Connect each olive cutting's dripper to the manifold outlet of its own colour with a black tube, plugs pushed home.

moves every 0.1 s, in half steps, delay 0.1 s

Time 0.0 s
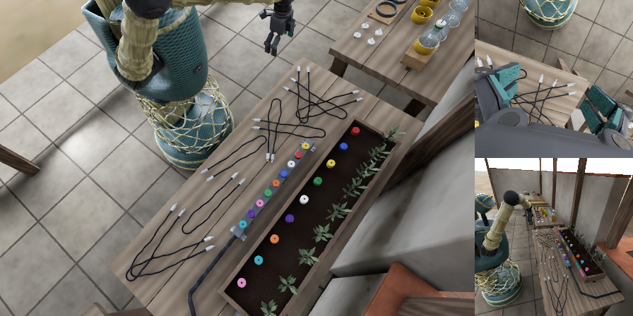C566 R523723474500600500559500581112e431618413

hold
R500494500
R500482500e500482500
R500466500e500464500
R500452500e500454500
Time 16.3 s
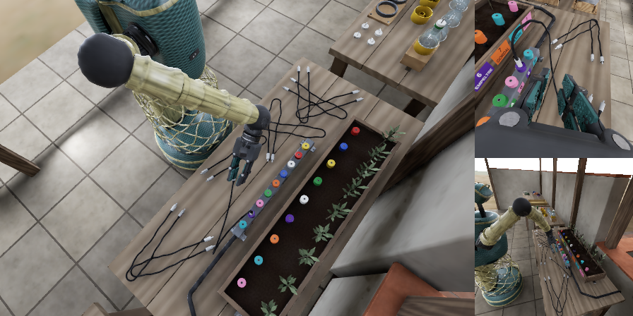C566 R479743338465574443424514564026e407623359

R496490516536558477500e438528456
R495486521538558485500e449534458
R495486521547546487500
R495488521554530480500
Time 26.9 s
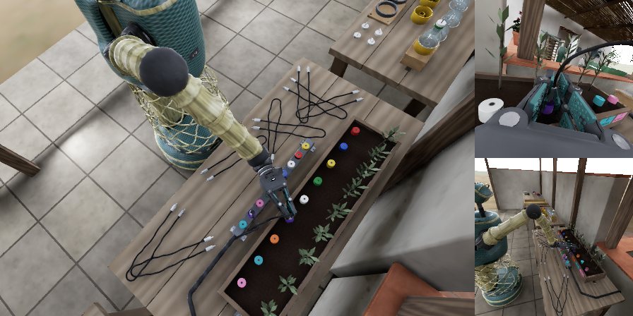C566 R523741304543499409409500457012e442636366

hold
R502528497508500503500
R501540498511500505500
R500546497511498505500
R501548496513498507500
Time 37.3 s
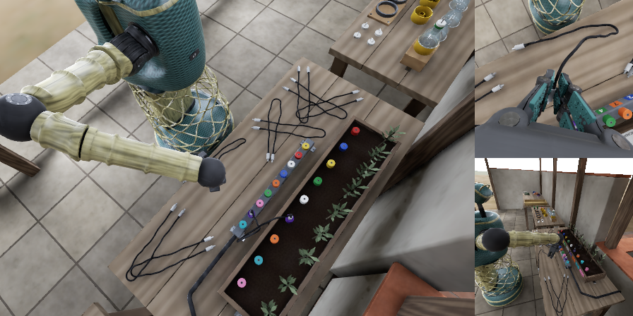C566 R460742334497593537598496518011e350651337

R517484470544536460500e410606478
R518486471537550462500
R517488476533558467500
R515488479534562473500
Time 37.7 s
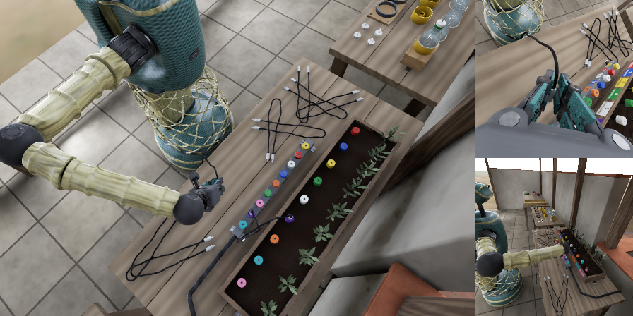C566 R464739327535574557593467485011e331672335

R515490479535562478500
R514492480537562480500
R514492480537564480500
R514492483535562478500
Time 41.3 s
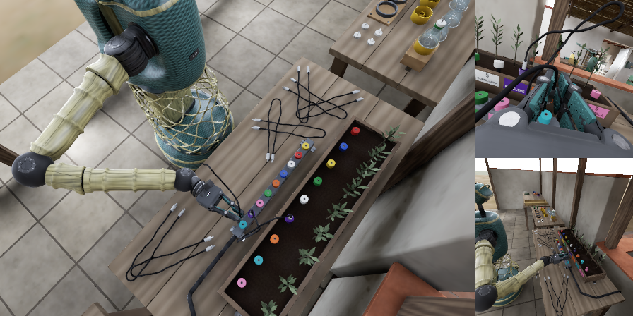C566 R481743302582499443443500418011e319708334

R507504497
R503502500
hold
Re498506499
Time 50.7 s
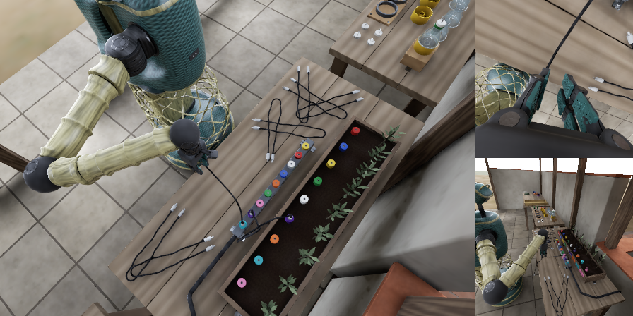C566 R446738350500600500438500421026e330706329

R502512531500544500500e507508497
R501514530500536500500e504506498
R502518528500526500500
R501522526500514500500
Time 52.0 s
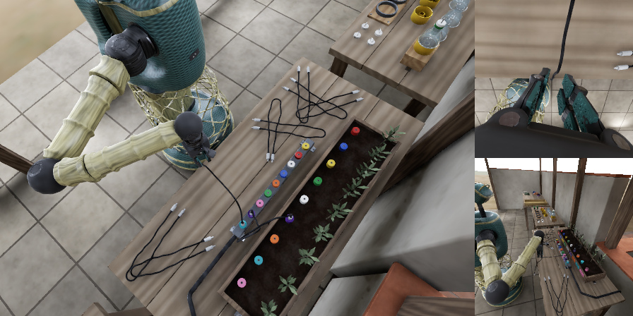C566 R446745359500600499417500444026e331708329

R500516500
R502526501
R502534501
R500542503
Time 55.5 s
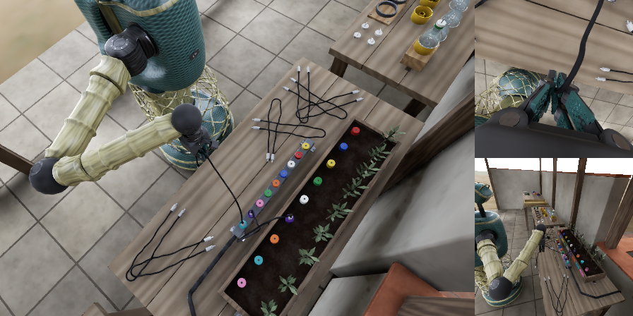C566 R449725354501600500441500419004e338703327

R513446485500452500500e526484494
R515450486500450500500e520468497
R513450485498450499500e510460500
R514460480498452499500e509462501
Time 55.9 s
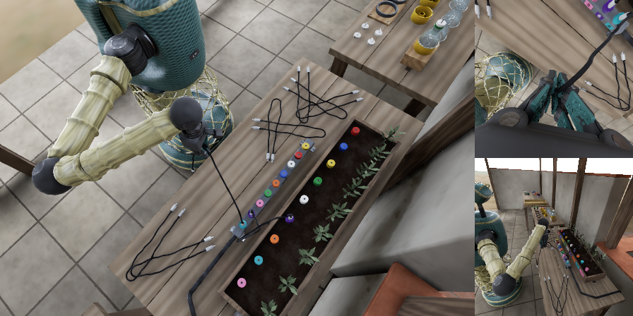C566 R452713351500600501474501403004e342698326

R516470474500452500500e512468501
R521478471500450500500e512468501
R526488474498452499500e516478499
R530504485498452499500
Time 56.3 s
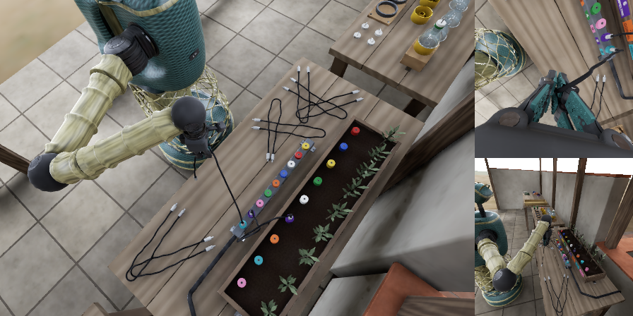C566 R456707345500600501511501401004e345691326

R536522491498452499500
R542538496498456499500
R546548501500462500500
R553558511500476500500
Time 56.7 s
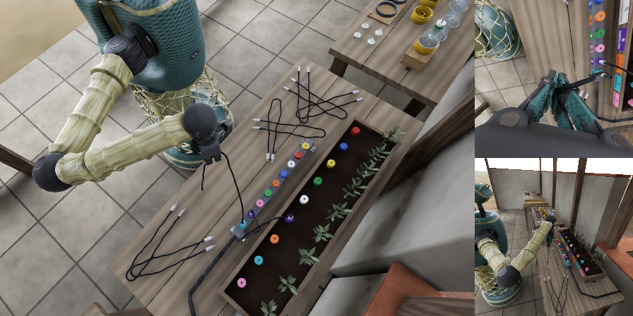C566 R464713343500600501544500410004e352692324

R555568522
R559576530498498499500e546518491
R560582536e553526491
R561584539
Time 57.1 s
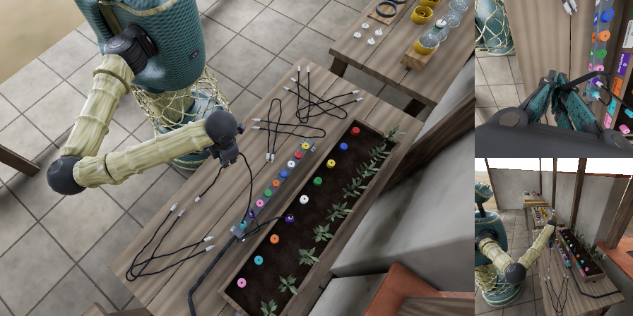C566 R476728348500600500551500414004e363696323

R561584539
R556578535
R548572532
R542566527e543526499
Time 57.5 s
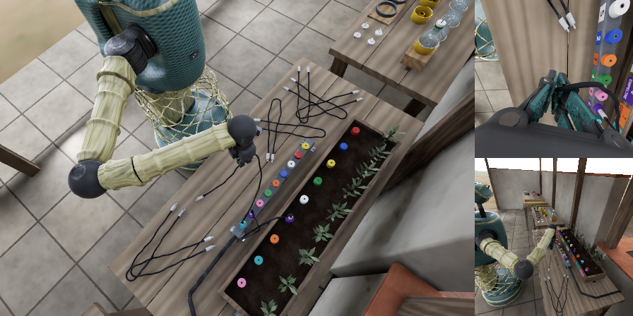C566 R489746355499600500551500414004e375700322

R537560524e536530498
R530550519
R524540517
R516530512
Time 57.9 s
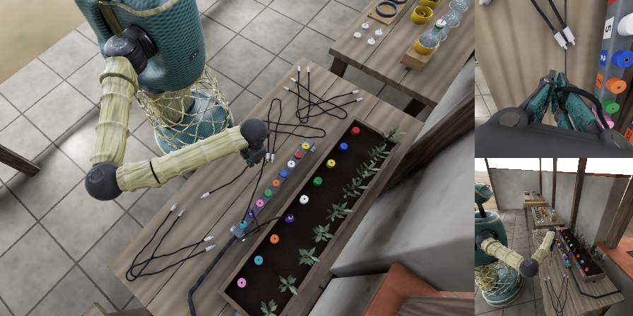C566 R496759360500600500550500414004e383705322

R510524507
R505516506
R505510506
R505504503
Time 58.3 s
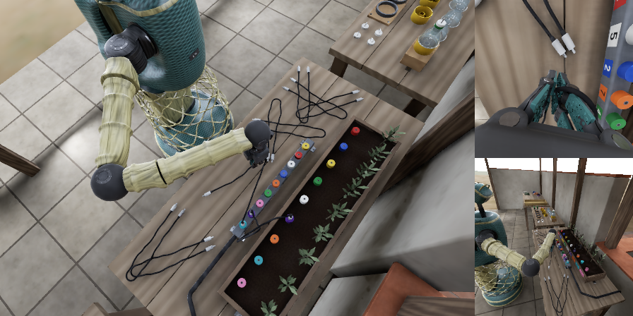C566 R498764361500600500550500413004e385706322

R503502502
hold
hold
hold
R499500502500500500522
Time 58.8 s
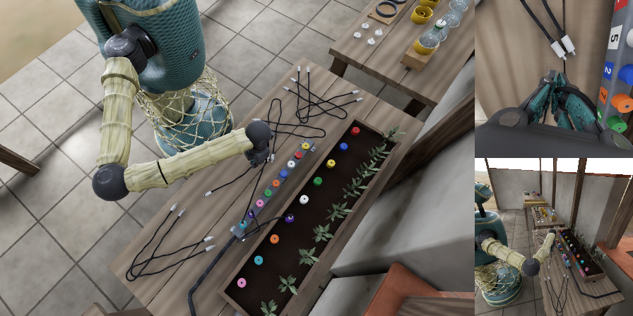C566 R499764361500600500550500413004e385707322

hold
hold
R502498501
R500492500
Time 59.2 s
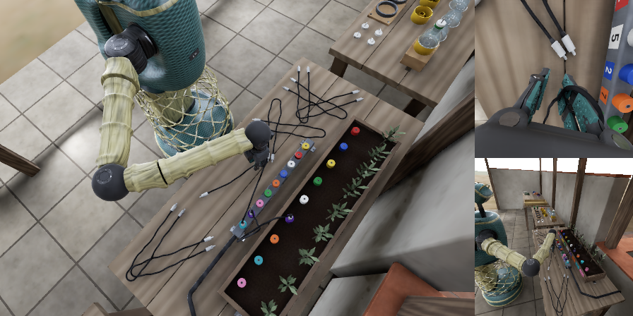C566 R499764362500600501550500413026e385707322

R497482500
R491464496
R484446491
R477432488e476478500
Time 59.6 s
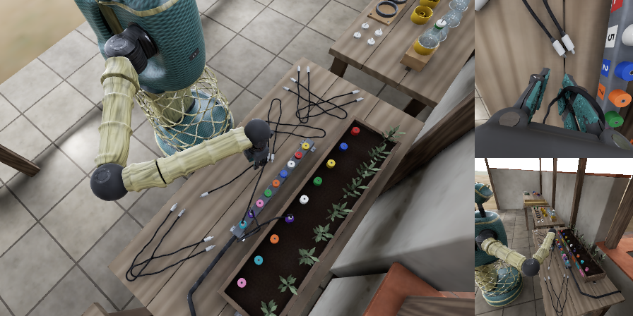C566 R497759361500600501550500413026e382703322

R472424485e467482498
R470430483
R476446485
R483462490
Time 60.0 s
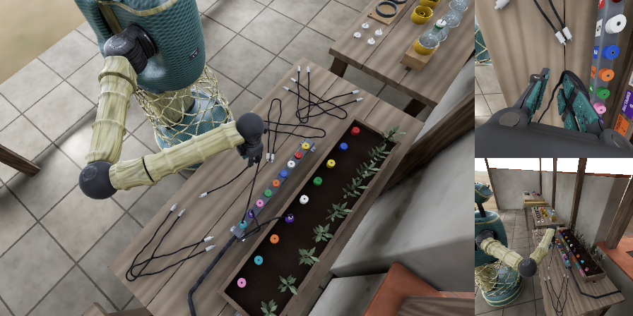C566 R491744357501600501550500413026e376699322

R489478495
R495488497
R498494499
hold
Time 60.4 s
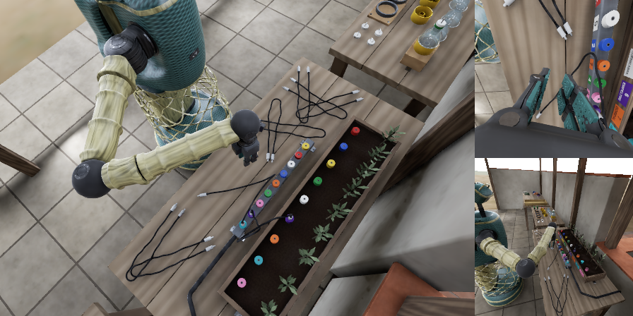C566 R489739356501600501550500413026e374698322

hold
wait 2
R491494496
R480486490500502500500
R458480480500508500500
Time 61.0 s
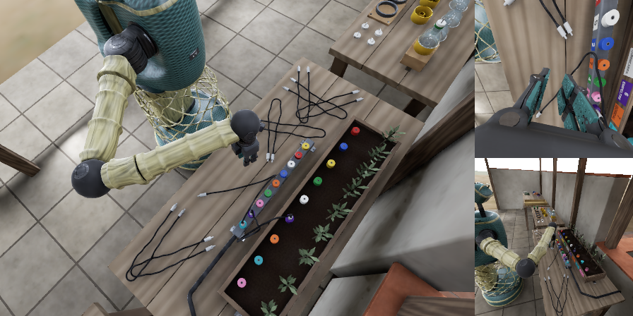C566 R488738355500600501550500413026e372697322

R438478470500514500500
R414474458500520500500e408506508
R397472448500524500500
R389478442500524500500
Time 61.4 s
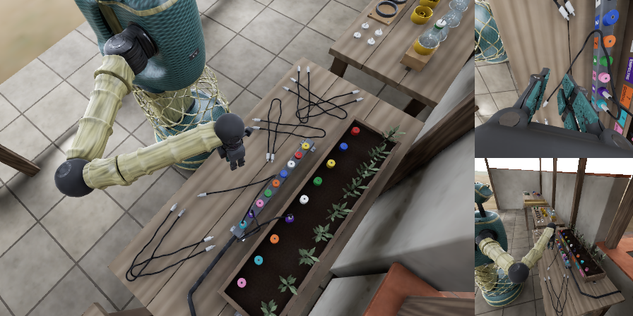C566 R472733347501600500539500408026e353698324

R388484444500524500500
R398496449499520502500
R414508458499512502500
R439522468500506503500
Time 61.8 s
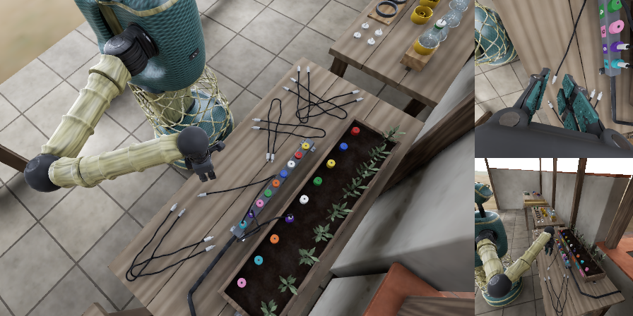C566 R449731336501600500524500403026e329700330

R461528479
R481524492
R494516498
R500508500
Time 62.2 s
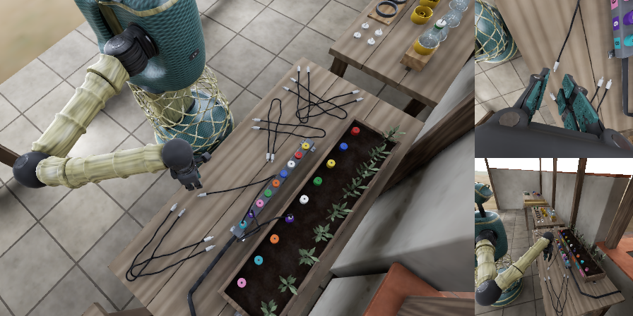C566 R442737332501600501522501403026e323702332

hold
hold
R500500503
hold
hold
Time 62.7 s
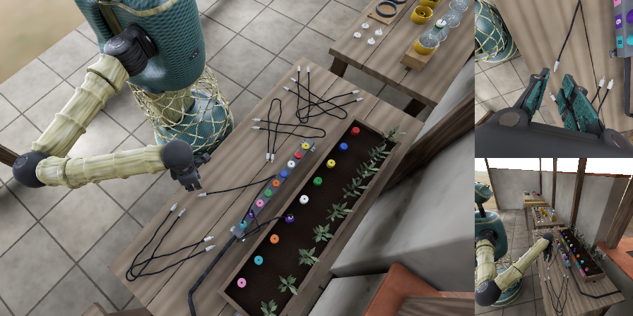C566 R442737332500600501522500403026e323702332

R506506502
R510516503500502500500
R517536504
R521556505498502499500
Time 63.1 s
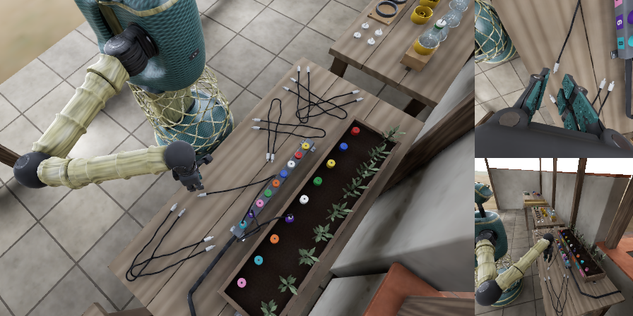C566 R444742332500600501522501402026e325703332

R523568506498504499500e515516493
R523572506e515518493
R517562504e511512495
R510544503e505512496
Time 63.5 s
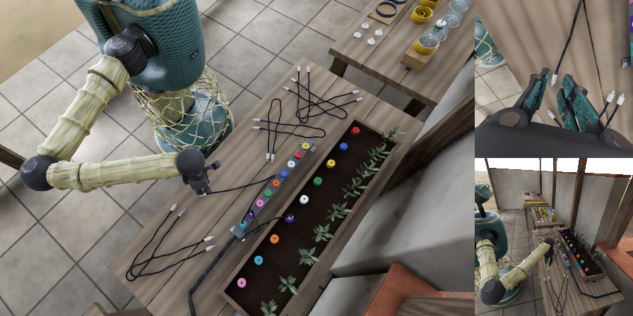C566 R448757333500600500520500402026e328706330

R505528503e503508500
R502518504
R502508501500500500500
hold
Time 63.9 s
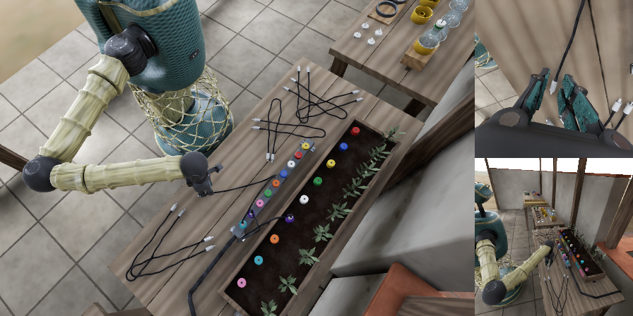C566 R449761333500600500520500402026e328707330

hold
hold
R498504499
R500510497
R501518496
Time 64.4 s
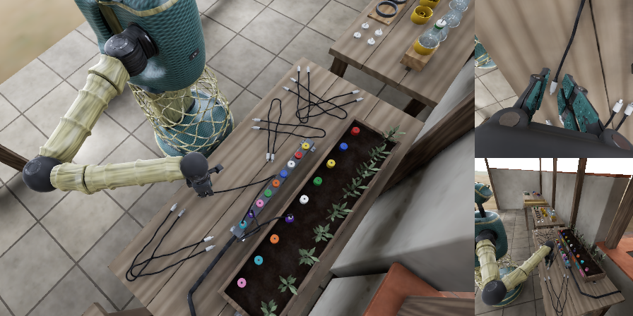C566 R449762333500600500520500402026e328707330

R501526496
R500528497
R498526499
R500522500
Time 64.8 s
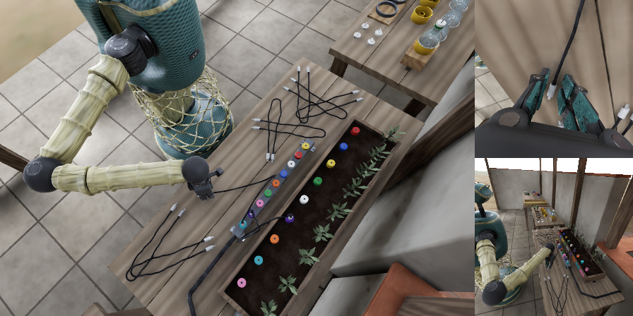C566 R449768332500600500520500402026e328708330

R502516501
R502508501
hold
hold
R500502500500500500490
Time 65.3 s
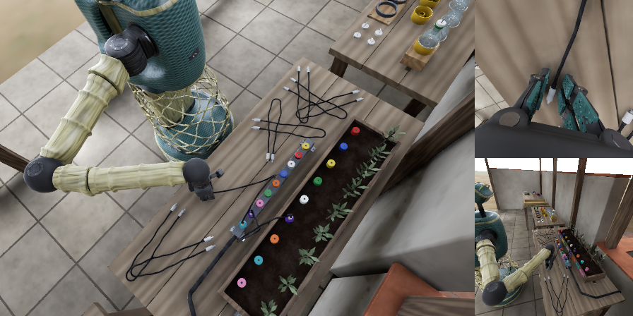C566 R449770332500600500520500402026e328708330

R500502500500500500490
R500502500500500500490
R500502500500500500484
hold
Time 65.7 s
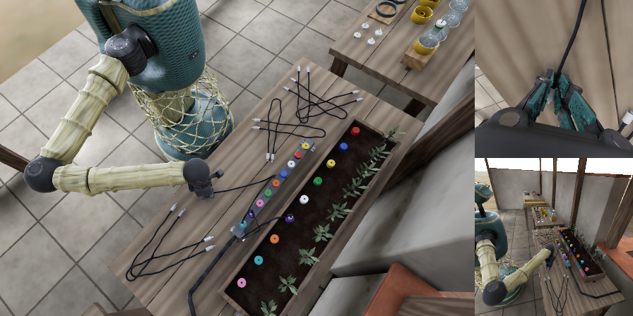C566 R449770332500600500520500402012e328708330

hold
hold
hold
R502488501
R502474501
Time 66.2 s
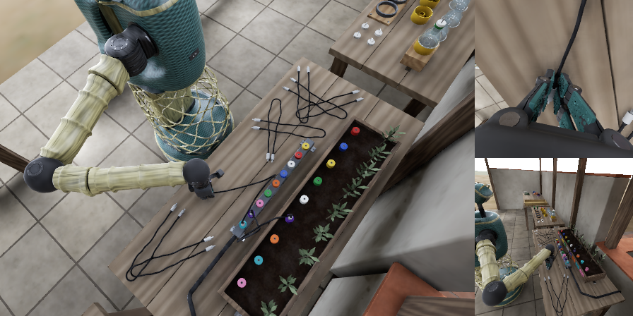C566 R449770332500600500520500402011e328708330

R502448497
R504426488
R510408473502506494500
R516400460505512486500
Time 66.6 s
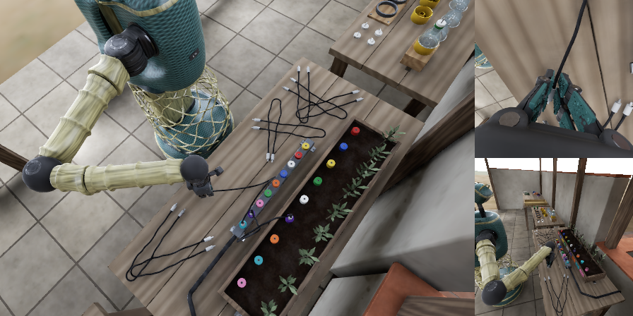C566 R449758329501600500519500402011e328705330

R520414455509520474500
R521436456511524461500
R521452456510526455500
R522460459507530453500
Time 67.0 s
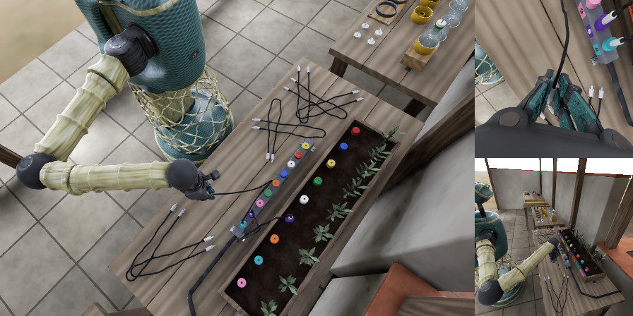C566 R454741320523597505505504400011e321704333

R522466462504530454500
R523470465502532452500
R523474465498532452500
R521478464494532454500
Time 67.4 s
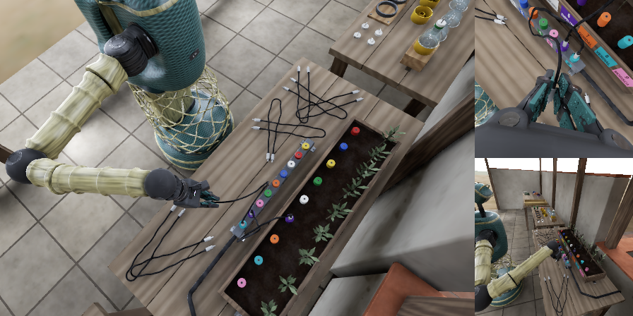C566 R459734311555584499484509402011e310706339

R521480464490532456500
R524482466485532455500
R524484466483530456500
R523486467480526459500
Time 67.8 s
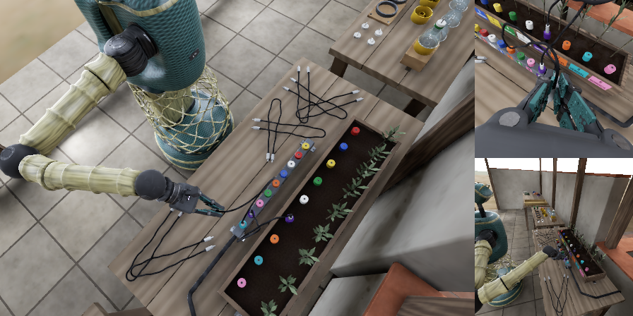C566 R464729303576561478465510407011e303707343

R521488474481522464500
R520490480483518473500
R517494480483516476500
R518494478482514477500
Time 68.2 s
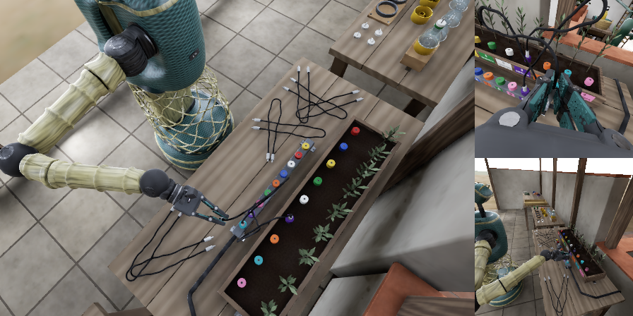C566 R468726296583538459452508412011e302708344

R521496478482512477500
R522496476481512479500
R522494476481512479500
R534496466480512480500
